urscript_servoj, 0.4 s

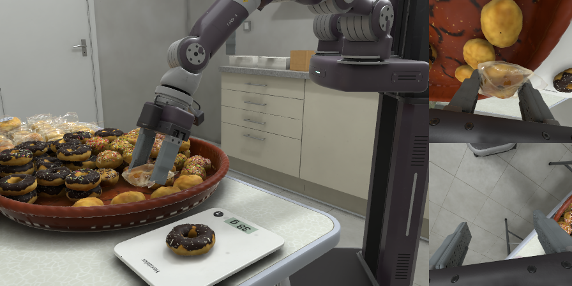R joints -30 18 14 93 0 55 30, 414 12 288, 0 0 -100, 0 100 0, 94. L joints 39 70 2 59 -11 23 19, 548 604 91, 30 34 -89, -75 66 0, 56. Torso joints 696. Camera 387 1231 318, 6 -96 -26, -100 -6 0
servoj([-0.5159, 0.3161, 0.2360, 1.6227, -0.0013, 0.9672, 0.5169]) # right
rq_move(0) # right
servoj([0.6788, 1.2147, 0.0369, 1.0281, -0.1987, 0.4026, 0.3402]) # left
rq_move(102) # left
set_torso([0.696])

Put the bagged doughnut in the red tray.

servoj([-0.5173, 0.3162, 0.2358, 1.6222, -0.0013, 0.9675, 0.5184]) # right
servoj([0.4993, 1.2620, 0.0495, 0.9524, -0.3938, 0.4695, 0.7118]) # left
rq_move(103) # left
